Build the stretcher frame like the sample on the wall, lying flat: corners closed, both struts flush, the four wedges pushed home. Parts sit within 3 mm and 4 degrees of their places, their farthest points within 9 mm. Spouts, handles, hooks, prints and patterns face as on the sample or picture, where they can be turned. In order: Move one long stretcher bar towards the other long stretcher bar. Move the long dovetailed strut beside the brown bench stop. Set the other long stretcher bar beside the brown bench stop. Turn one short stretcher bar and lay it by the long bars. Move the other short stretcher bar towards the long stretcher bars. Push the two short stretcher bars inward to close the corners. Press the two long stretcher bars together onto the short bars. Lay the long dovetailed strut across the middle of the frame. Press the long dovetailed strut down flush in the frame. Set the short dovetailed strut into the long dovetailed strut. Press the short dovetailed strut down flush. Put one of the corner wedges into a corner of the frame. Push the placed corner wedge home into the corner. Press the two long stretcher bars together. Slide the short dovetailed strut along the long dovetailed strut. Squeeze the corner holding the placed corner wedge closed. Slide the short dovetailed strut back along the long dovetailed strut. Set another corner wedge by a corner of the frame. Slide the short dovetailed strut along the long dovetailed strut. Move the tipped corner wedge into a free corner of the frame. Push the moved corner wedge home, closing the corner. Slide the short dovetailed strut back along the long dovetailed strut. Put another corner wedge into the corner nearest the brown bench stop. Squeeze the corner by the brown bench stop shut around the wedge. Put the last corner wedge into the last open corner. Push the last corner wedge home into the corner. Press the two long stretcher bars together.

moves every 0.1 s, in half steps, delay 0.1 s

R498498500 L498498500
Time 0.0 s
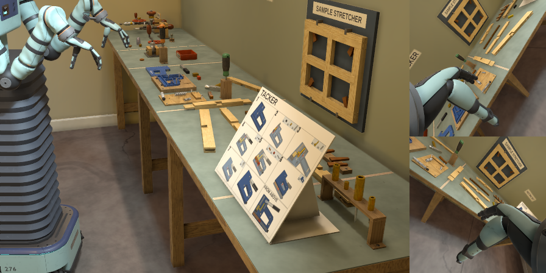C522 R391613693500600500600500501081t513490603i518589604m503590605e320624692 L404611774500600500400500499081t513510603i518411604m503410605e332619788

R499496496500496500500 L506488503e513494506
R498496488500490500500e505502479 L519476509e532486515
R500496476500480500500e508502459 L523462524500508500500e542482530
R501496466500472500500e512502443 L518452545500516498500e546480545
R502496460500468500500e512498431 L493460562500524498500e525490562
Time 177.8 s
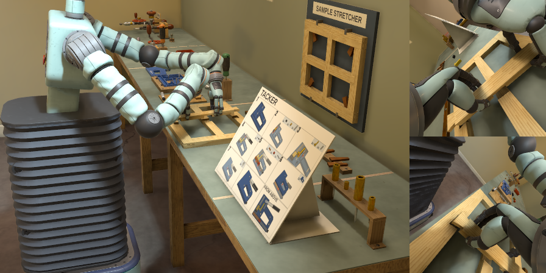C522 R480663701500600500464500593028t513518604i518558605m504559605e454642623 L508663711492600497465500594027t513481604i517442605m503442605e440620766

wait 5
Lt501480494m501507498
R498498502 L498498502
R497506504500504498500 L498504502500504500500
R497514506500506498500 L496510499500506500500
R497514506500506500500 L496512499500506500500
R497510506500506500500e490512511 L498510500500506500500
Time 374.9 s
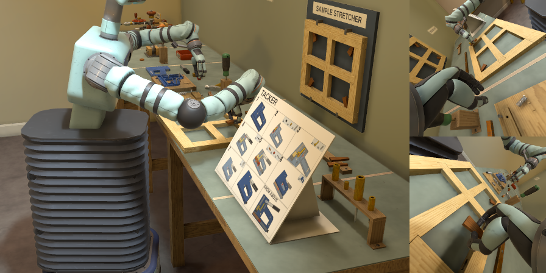C522 R526663683500600500459500591007t515525591i515552592m505537557e488630611 L492645781500600500447501585013t513474605i518448605m504448605e416616828

hold
R500496500
R511494508502502500500
R522490517502506502500
R534486527502508502500
R544482533504510503500
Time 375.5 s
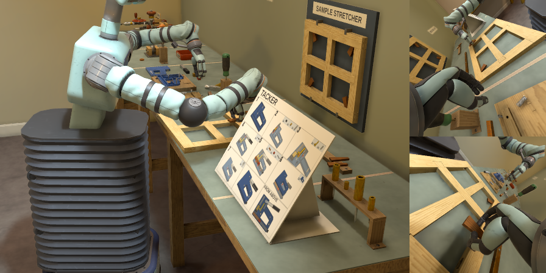C522 R529662685499600501460499592007t515525591i515552592m505537557e489629614 L492645781500600500447500585013t513474605i518448605m504448605e416616828

R536484528504508501500
R524488518502506498500
R511492508t500502499i501496498
R502494500t500501499i501497498
hold
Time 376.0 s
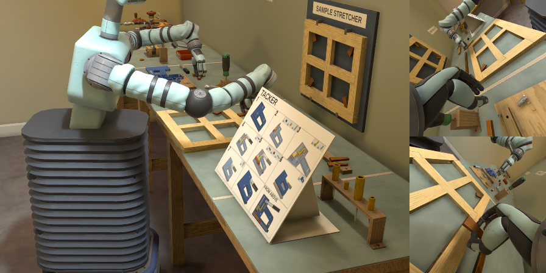C522 R537659691498600503466496594007t515525591i515552592m505537557e492625624 L492645781500600500447501585013t513474605i518448605m504448605e416616828

hold
R498512500
R498526500
R498532500
R498532500502500500500
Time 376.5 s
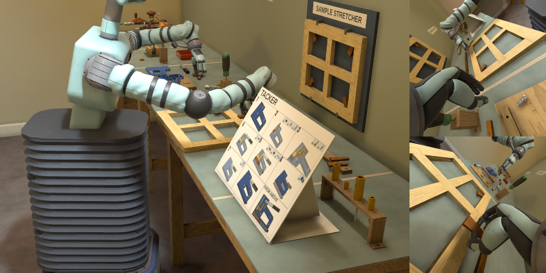C522 R537662691498600503466496594007t515525590i515551591m505537557e492627624 L492645781500600500447501585013t513474605i518448605m504448605e416616828

R498526500
R498518500
R496516497
R496514497
R498506498
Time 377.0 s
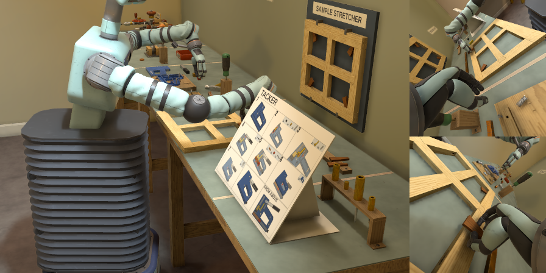C522 R538670692498600504466496594007t515525590i515551591m505537557e491631626 L492645781500600500447501585013t513474605i518448605m504448605e416616828

hold
hold
Ri500498500
Ri500499500
Rt500499500i500501500
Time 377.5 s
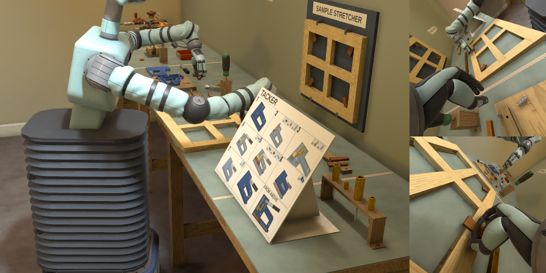C522 R538671692498600504466496594007t515525590i515552592m505537557e491631626 L492645781500600500447501585013t513474605i518448605m504448605e416616828

Rt500498500
Rt500497500i500502499
Rt500497500i500502499
Rt499494501i499507500m500500501
Rt499494500i499507500m500500503
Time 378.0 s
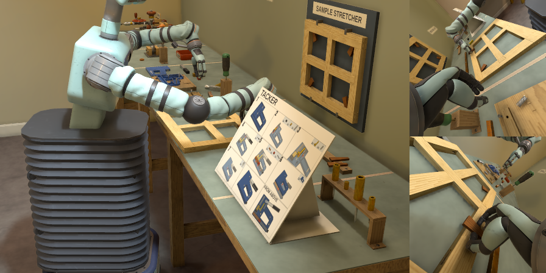C522 R538671692498600504466496594011t515522590i515554591m505537557e491631626 L492645781500600500447501585013t513474605i518448605m504448605e416616828

Rt499495501m500500504
Rt499496500m500500504
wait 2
Rm500500501
hold
R496496497t500500501
R496484497
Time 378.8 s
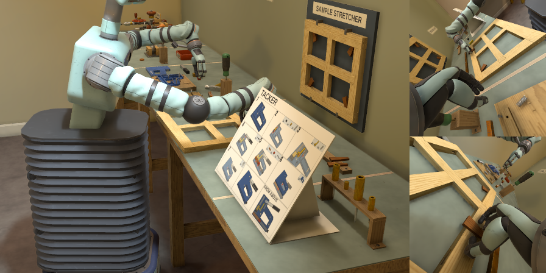C522 R538671692498600504466496594021t513515590i514561591m505536562e491631626 L492645781500600500447501585013t513474605i518448605m504448605e416616828

R498470498t500501500
R498456498t500502500
R498446498
R498448500
R496460497
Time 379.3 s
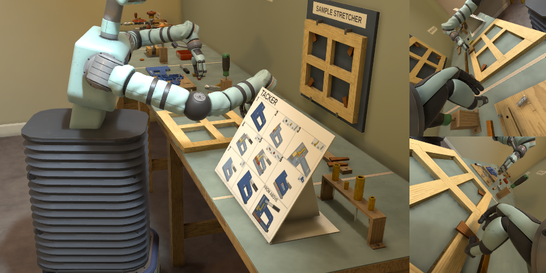C522 R538663692498600504466496594020t513516591i514561591m505536562e492627624 L492645781500600500447501585013t513474605i518448605m504448605e416616828

R498476498
R498490498
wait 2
Ri499501501
Rt501499503i499503505m500500504
Rt501492510i500512512m499502518
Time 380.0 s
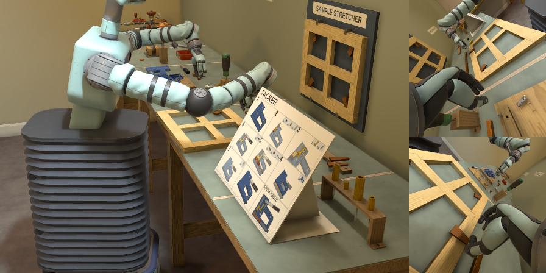C522 R538658692498600504466496594019t513517591i514561591m505536562e493624624 L492645781500600500447501585013t513474605i518448605m504448605e416616828

Rt501481513i501521512m498519535
Rt501476509i503523507m499546537
Rt499480503i503514502m499545524
Ri503506499m500532507
Rt498496499m500517500
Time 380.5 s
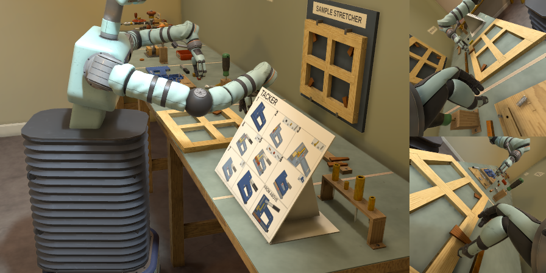C522 R538658692498600504466496594075t514493604i516588604m503573605e493624624 L492645781500600500447501585013t513474605i518448605m504448605e416616828

hold
R496496497t499502501i501494501m500496500
R491494495498500500500t500508501i501488501m500488500
R485490492496500497500t500512501i500484501m500488500
R489492492t500512501i500487500m500488500
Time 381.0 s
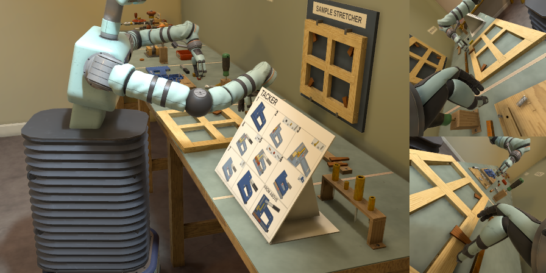C522 R537657691498600504466496594081t513490603i518585605m503585605e493624623 L492645781500600500447501585013t513474605i518448605m504448605e416616828

Ri500487500m500488500
Rt500505499i500489500m500488500
Rt500503498i500495500m500495500
Rt500507499i500496500m500495500
Rt500510500
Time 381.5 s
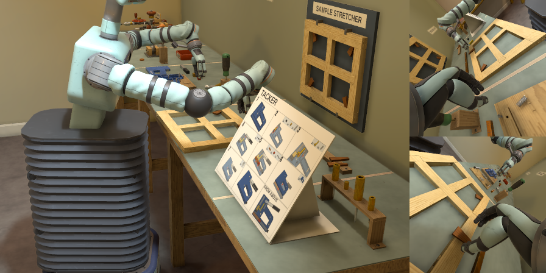C522 R536657691499600502466498594047t513505605i518564605m503565605e492624622 L492645781500600500447501585013t513474605i518448605m504448605e416616828

Rt500501500m500498500
Rt500505500i500496500m500497500
R498498498t500503500i500501500m500499500
R498512500t500505500i500501500
R498528500i500499500
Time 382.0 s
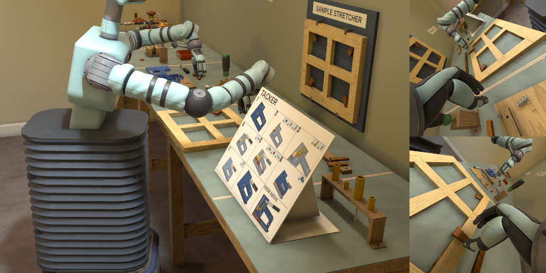C522 R536657691499600502466498594036t513513605i518560605m504561605e492624622 L492645781500600500447501585013t513474605i518448605m504448605e416616828

R498534500i500501500
R496534499i500501500
R496528497t500501500i500501500
R498522498
R498512498
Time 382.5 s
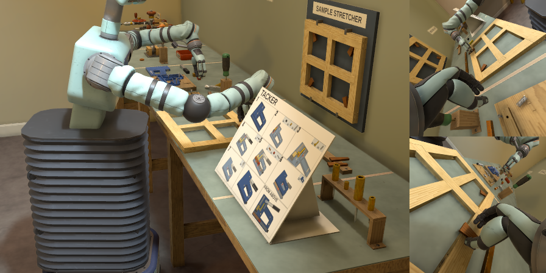C522 R536666691499600502466497594034t513516605i518562605m504562605e491629623 L492645781500600500447501585013t513474605i518448605m504448605e416616828

hold
Rt500503500i500498500m500498500
Rt500505500i500495500m500495500
Rt500506500m500495500
R498500500t500506500i500495500m500495500
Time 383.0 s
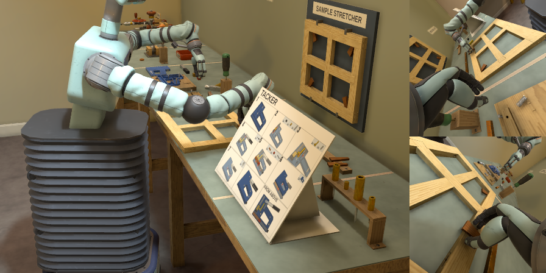C522 R536667691499600502466498594029t513518605i518559605m504559605e491630623 L492645781500600500447501585013t513474605i518448605m504448605e416616828

Rt500506500i500495500m500496500
Rt500502500i500499500m500499500
Rt500507498i500497499m500498499
Rt500511498i500495499m500497499
Rt500510498
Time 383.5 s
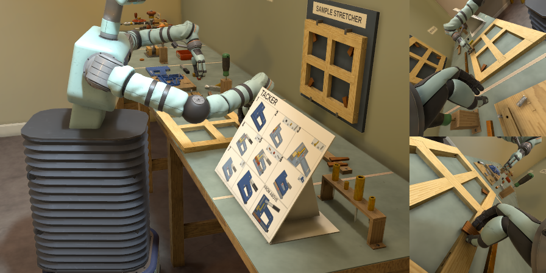C522 R536668691499600502466498594019t513522604i518554605m504554605e491630623 L492645781500600500447501585013t513474605i518448605m504448605e416616828

hold
Rt501507498i500495498m500497499
Rt501508498
Ri499495499
hold
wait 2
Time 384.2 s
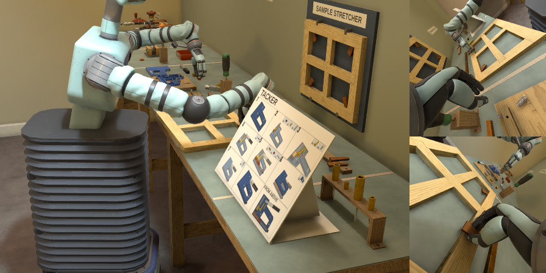C522 R536668691499600502466498594016t513524604i517553605m504552605e491630623 L492645781500600500447501585013t513474605i518448605m504448605e416616828

R496498497
R492498497
R487498494
R485498494
R485498494t501506499i500497499m500499500
R489500494t500502500i500499500
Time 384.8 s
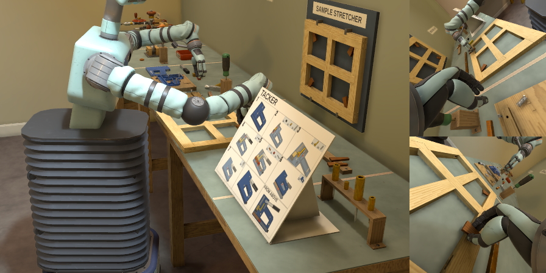C522 R534668690499600502466498594016t512525604i517553605m503552605e490631621 L492645781500600500447501585013t513474605i518448605m504448605e416616828

Rt500499500i500501500m500501500
R498498498i500501500m500501500
Rt500498500i500502500m500502500
Rt500497500i500502500m500503500
Rt500494500i500506500m500506500
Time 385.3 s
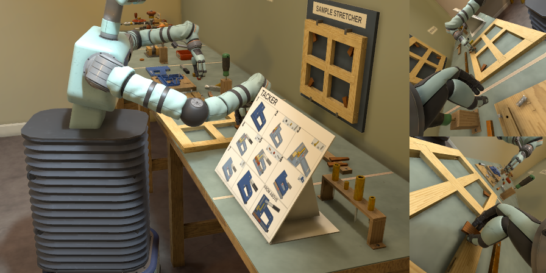C522 R533668690499600502466498594018t512524604i517555605m503554605e490631620 L492645781500600500447501585013t513474605i518448605m504448605e416616828

Rt500490500i500508500m500508500
Rt501489500
Rt501491500
Rt501493500
hold
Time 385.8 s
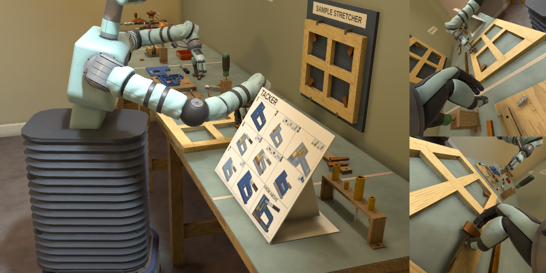C522 R533668690499600502466498594035t513515604i517563606m503562605e490631620 L492645781500600500447501585013t513474605i518448605m504448605e416616828

hold
Rt500499500
Rt500501501
hold
R496498497502500498500t500502501
R489500494503500496500t500503500
R479500491503500494500t500504500
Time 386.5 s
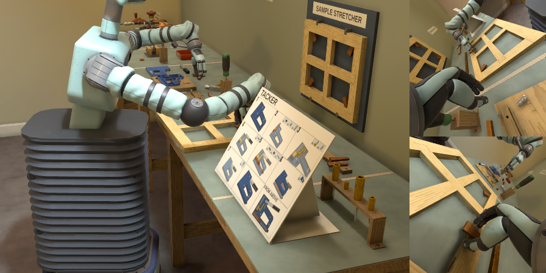C522 R533668690499600502466498594040t513511605i517563606m503563605e490631620 L492645781500600500447501585013t513474605i518448605m504448605e416616828

R481500491503500494500
Rt500503500
hold
hold
R498498500t500502499i500499499
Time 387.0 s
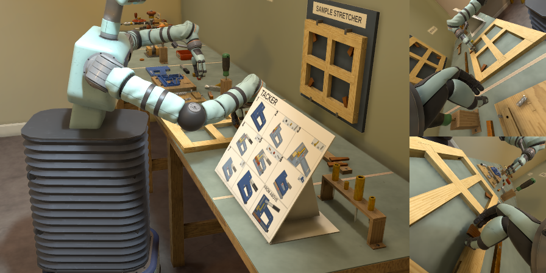C522 R530668689503600504466497594035t512515605i517563606m503563605e488633616 L492645781500600500447501585013t513474605i518448605m504448605e416616828

Rt501506499i500496499m500499500
R498500498t500502500i501498500m500498500
Rt500502500i500499500m500499500
Rt500506499i500497500m500498500
R498498498t500499500i500500501
Rt500501500i500499500
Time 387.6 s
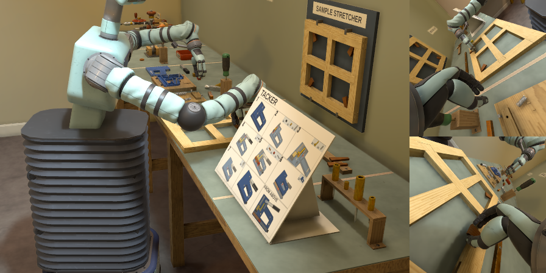C522 R530668689503600504466497594027t513521604i517559605m503562605e488634616 L492645781500600500447501585013t513474605i518448605m504448605e416616828

Rt500502500i500496500m500496500
Ri500494500
Rt500503500m500496500
Rt500503500i500495500m500496500
Rt500498501i500500499m500496501
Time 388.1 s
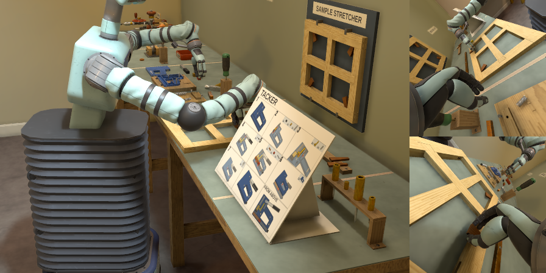C522 R530668689503600504466497594022t513523604i518555606m503558605e488634616 L492645781500600500447501585013t513474605i518448605m504448605e416616828

Rt500498500m500496500
Ri500501500m500496500
Rm500495500
Ri500501500
Rm500495500
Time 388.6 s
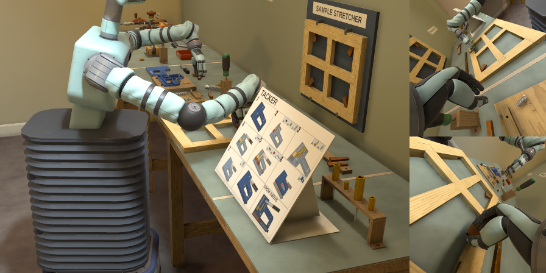C522 R530668689503600504466497594021t513520604i518556605m503552605e488633616 L492645781500600500447501585013t513474605i518448605m504448605e416616828

Rt500506499i500496499m500500499
Rt501515497i500491498m500498499
Rt502522493i500486496m500495497
Rt502521493m501494497
Ri499487496m501492497
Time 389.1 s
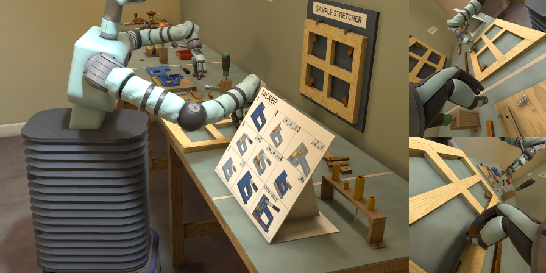C522 R530668689503600504466497594017t513524604i518554605m503552605e488634616 L492645781500600500447501585013t513474605i518448605m504448605e416616828

hold
hold
Rt501520493
Rt500514496i499491497m500495498
R498498498500500502500
R498496498497500506500t501514496
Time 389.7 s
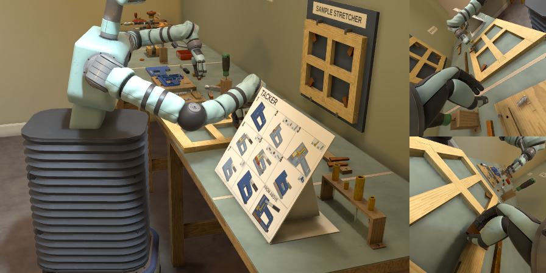C522 R530668689503600504466497594017t513523604i517553605m504552605e488633616 L492645781500600500447501585013t513474605i518448605m504448605e416616828

R498496498497500510500t501515495i500490497
R500494500496500512500t501514496i500491497
R500494500494500511500
R498496500497500508500
hold
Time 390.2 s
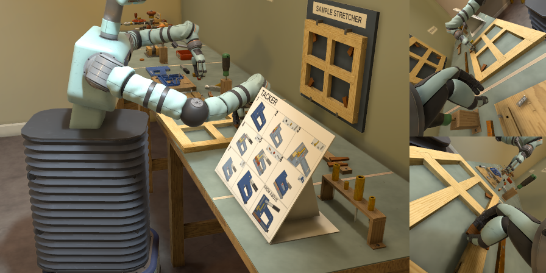C522 R530668689493600500466498594017t513523604i517553605m504552605e490631619 L492645781500600500447501585013t513474605i518448605m504448605e416616828

hold
R498486498
R498476498
R498462498
R496450497
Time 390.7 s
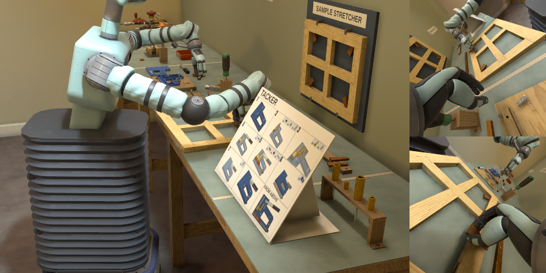C522 R530665689493600500466497594017t513523604i517553605m504552605e490630619 L492645781500600500447501585013t513474605i518448605m504448605e416616828

R496452499
R498464498
R498480498
hold
hold
